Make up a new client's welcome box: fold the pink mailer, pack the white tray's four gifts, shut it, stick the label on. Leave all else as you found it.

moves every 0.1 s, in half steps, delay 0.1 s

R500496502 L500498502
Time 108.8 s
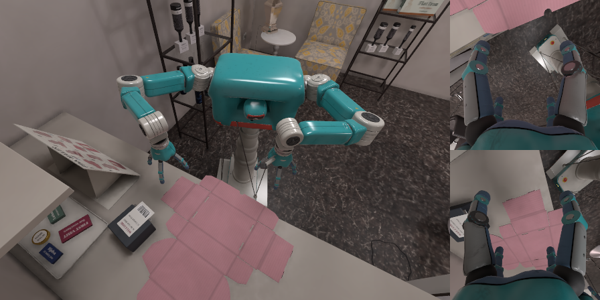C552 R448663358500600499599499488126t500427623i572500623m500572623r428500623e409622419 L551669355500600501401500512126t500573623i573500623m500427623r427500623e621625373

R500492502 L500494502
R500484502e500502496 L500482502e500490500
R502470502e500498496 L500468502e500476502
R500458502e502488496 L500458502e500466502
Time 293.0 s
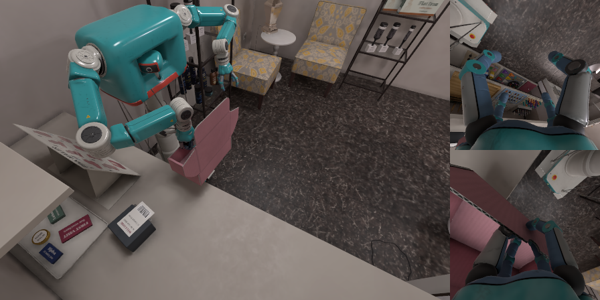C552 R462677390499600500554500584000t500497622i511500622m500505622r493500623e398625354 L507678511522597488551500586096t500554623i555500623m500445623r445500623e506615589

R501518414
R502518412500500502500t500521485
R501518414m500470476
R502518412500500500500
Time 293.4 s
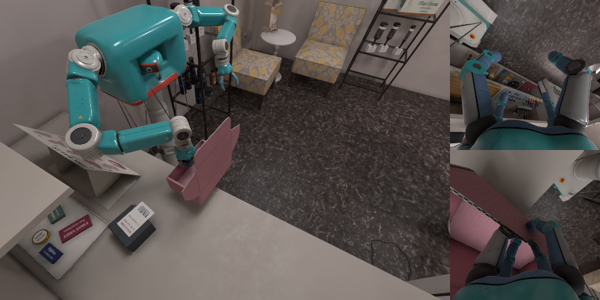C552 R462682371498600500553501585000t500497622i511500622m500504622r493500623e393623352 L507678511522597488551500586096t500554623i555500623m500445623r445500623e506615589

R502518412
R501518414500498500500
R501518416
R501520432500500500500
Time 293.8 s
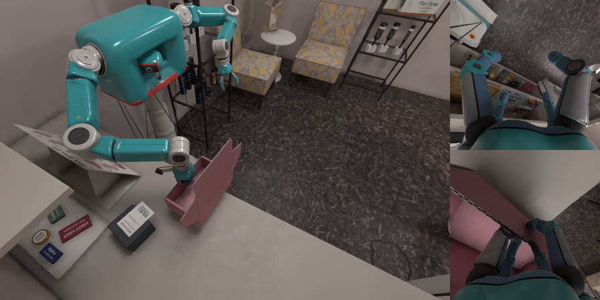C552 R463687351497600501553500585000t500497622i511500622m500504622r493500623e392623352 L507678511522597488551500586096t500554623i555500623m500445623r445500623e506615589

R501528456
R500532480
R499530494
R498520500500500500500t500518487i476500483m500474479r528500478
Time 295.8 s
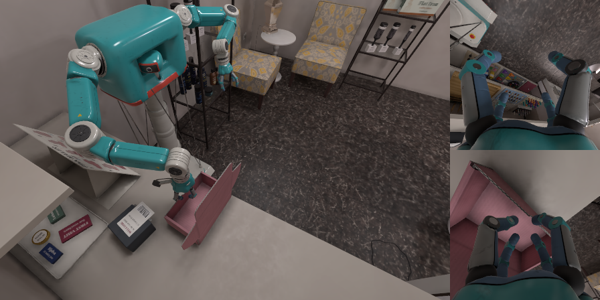C552 R464682339497600502552500585033t500477623i524500624m500524623r477500623e395621352 L507678511522597488551500586096t500554623i555500623m500445623r445500623e506615589

hold
hold
Re502484496
Re501468494
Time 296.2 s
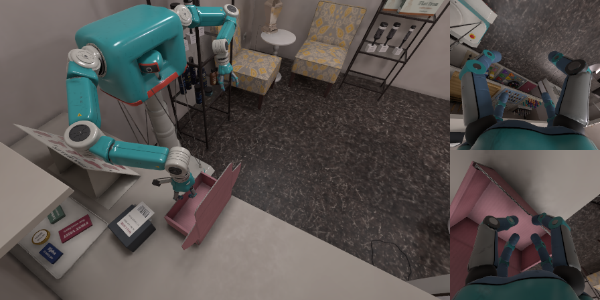C552 R464682340497600502552500585033t500477623i524500624m500524623r477500623e395620352 L507678511522597488551500586096t500554623i555500623m500445623r445500623e506615589

Re507458493
Re509458495
Re508460497
Re508460499
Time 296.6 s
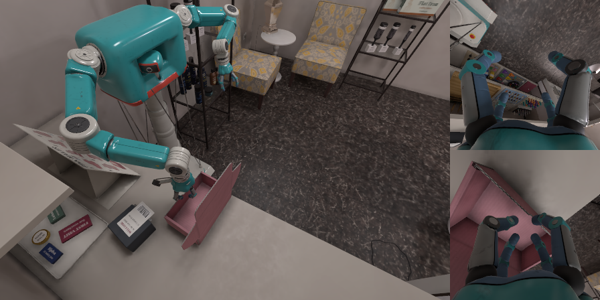C552 R465682340497600502552500585033t500477623i524500624m500524623r477500623e396613351 L507678511522597488551500586096t500554623i555500623m500445623r445500623e506615589

Re510458501
Re514462502
Re514464504
Re513462506
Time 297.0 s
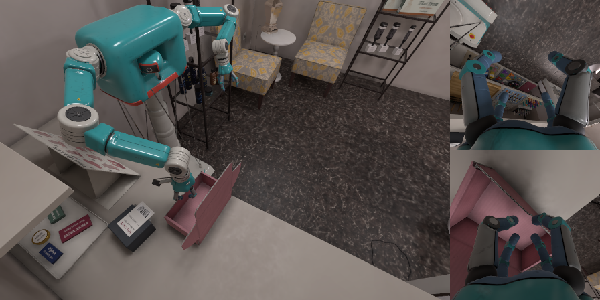C552 R465682340497600502552500585033t500477623i524500624m500524623r477500623e398604351 L507679511521597488551500586096t500554623i555500623m500445623r445500623e506615589

Re517460508 Le500496500
R496500502e523458511
Re517464510
hold
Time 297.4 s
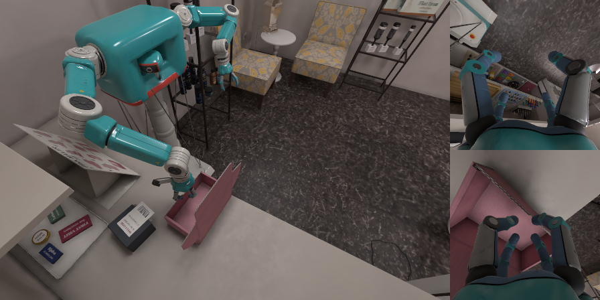C552 R464682340497600501552500585033t500477623i524500624m500524623r477500623e402596352 L507678511522597488551500586096t500554623i555500623m500445623r445500623e506615589

hold
hold
hold
hold
R498496500 L498500502
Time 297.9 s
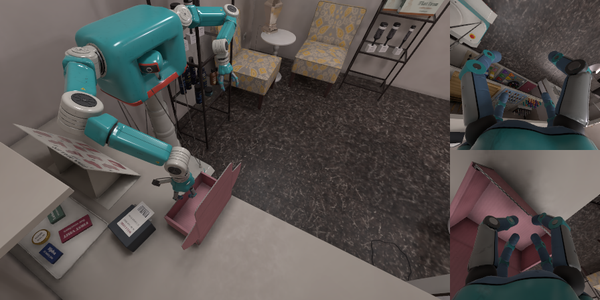C552 R464682340497600502552500585033t500477623i524500624m500524623r477500623e403594353 L507678511522597488551500586096t500554623i555500623m500445623r445500623e506615589

L498504500
Re498502500 L498510500e498518500
R500496500e496506500 L500514502e498524502
Re494510499 L500518502e500528502
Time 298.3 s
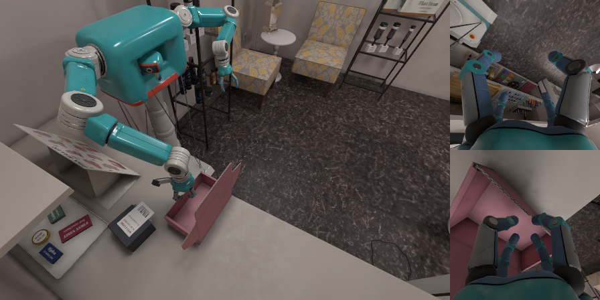C552 R464682339497600502552500585033t500477623i524500624m500524623r477500623e403594353 L507680511522597487551500586096t500554623i555500623m500445623r445500623e506617589

Re494510499 L498522502e500530500
Re492512499 L498528500e500534500
Re492514499 L500532500e500536500
Re490518499 L500536500e500540500
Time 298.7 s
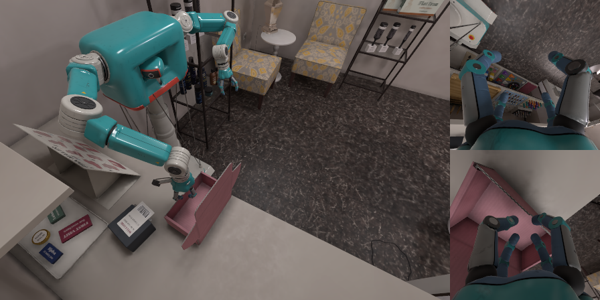C552 R464682339497600501552500585033t500477623i524500624m500524623r477500623e402597352 L507686511522597487551500586096t500554623i555500623m500445623r445500623e506623589

Re490518499 L500536502e500542500
Re490520499 L498538502e500546500
Re490522499 L498542502e500548500
Re492522499 L498542500e500546500
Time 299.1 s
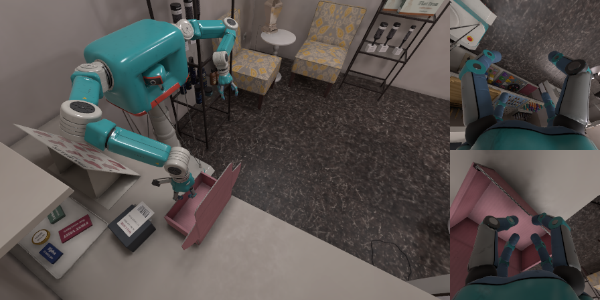C552 R464682339497600501552500585033t500477623i524500624m500524623r477500623e400601352 L507695511522597488551500586096t500554623i555500623m500445623r445500623e506632589

R500496502e492520499 L498540500e500544500
Re494518501 L498540502e500544500
Re494522501 L500540502e500544500
Re492524501 L500538500e502544500
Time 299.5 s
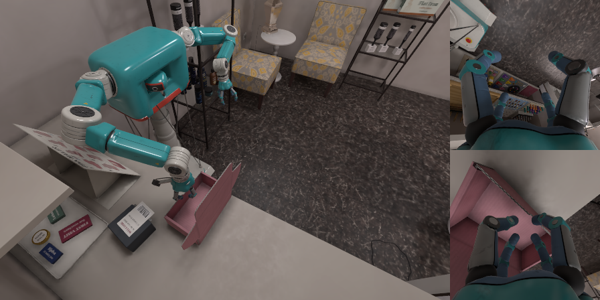C552 R465682339497600501552500585033t500477623i524500624m500524623r477500623e398605352 L507704511522597488551500586096t500554623i555500623m500445623r445500623e506642589

Re492524501 L500534500e502542500
Re494522501 L498530500e502538500
Re496518500 L498526502e500532500
R500498500e496516500 L500524502e500528500
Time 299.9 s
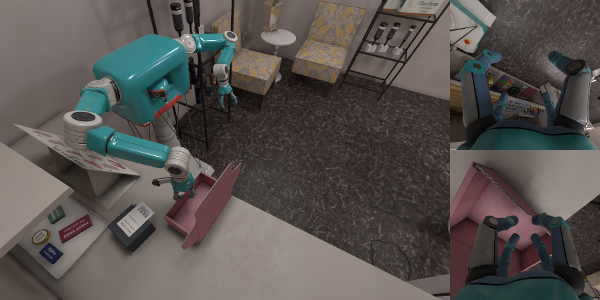C552 R464681339497600501552501585033t500477623i524500624m500524623r477500623e397610352 L507713511522597487551500586096t500554623i555500623m500445623r445500623e506651589

Re498514500 L500518500e500522500
R498500500e498510500 L500514500e500518500
Re498506500 L498508500e500514500
R498500502 L498504502
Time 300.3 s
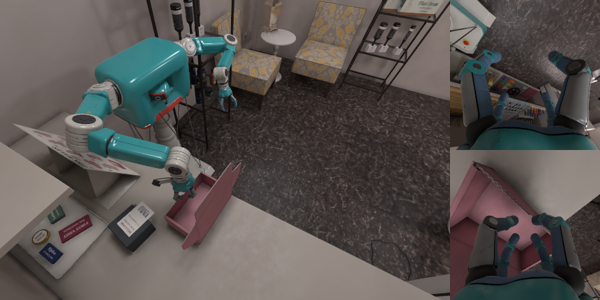C552 R465682339497600501552501585033t500477623i524500624m500524623r477500623e396613352 L507717511522597488551500586096t500554623i555500623m500445623r445500623e506656589

hold
hold
R483490488500494498500t500498500i501500500m500501500r498500500
R465480472500486498500t500490500i510500500m500510500r490500500
